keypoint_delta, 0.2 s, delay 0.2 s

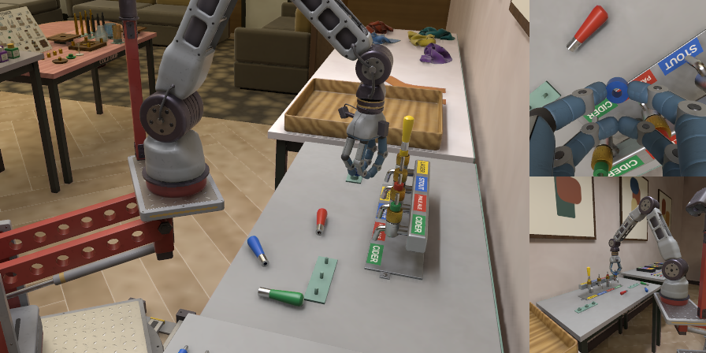R 242 534 1109, 0 100 -1, 78 0 62, 16, tips 18 -16 146, 18 16 146, -18 6 143, -18 -7 143. Base. Camera 700, 1 45 89, 100 -2 0

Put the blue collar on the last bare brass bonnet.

R586467559521500505481500500t500509497i500486495m500496499r500504499 B500500500
